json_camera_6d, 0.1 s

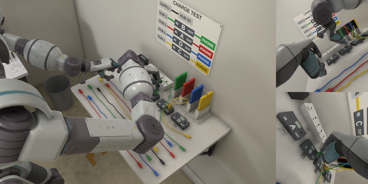R 97 -15 1403, 33 89 32, 72 -46 53, 0, tips 27 43 153, 24 74 155, 9 54 84. L -124 -100 1446, 54 40 74, -76 62 22, 13, tips 25 -34 134, 26 -82 135, 9 -55 93. Base. Camera 1882, 0 -69 -73
{"right": {"position": [0.097, -0.015, 1.403], "rotation": [-0.615, -0.058, 0.786, 0.715, -0.460, 0.526], "gripper": 0.000, "thumb": [0.027, 0.043, 0.153], "index": [0.024, 0.074, 0.155], "middle": [0.009, 0.054, 0.084]}, "left": {"position": [-0.124, -0.100, 1.446], "rotation": [0.368, 0.675, -0.639, -0.757, 0.617, 0.216], "gripper": 0.013, "thumb": [0.025, -0.034, 0.134], "index": [0.026, -0.082, 0.135], "middle": [0.009, -0.055, 0.093]}, "base": [0.000, 0.000, 0.000]}

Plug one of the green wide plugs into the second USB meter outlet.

{"right": {"position": [0.099, -0.012, 1.405], "rotation": [-0.639, -0.064, 0.766, 0.696, -0.473, 0.541], "gripper": 0.001, "thumb": [0.029, 0.061, 0.148], "index": [0.027, 0.055, 0.148], "middle": [0.009, 0.054, 0.085]}, "left": {"position": [-0.124, -0.100, 1.446], "rotation": [0.368, 0.676, -0.639, -0.757, 0.617, 0.216], "gripper": 0.013, "thumb": [0.025, -0.035, 0.134], "index": [0.025, -0.082, 0.135], "middle": [0.009, -0.055, 0.093]}, "base": [0.000, 0.000, 0.000]}
